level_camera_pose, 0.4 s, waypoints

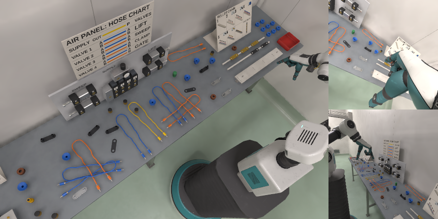R 753 907 696, 0 100 -2, -55 2 84, 72, tips 15 -12 123, 16 105 124, 6 44 75, -10 40 66, -22 39 60. Base. Camera 2301, 10 90 43, 99 -11 0
R688727424500600498445502584072t500500500i500500500m500500500r500500500l500500500 B500500500

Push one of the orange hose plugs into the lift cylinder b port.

R669759431499599487423507564072r500500501
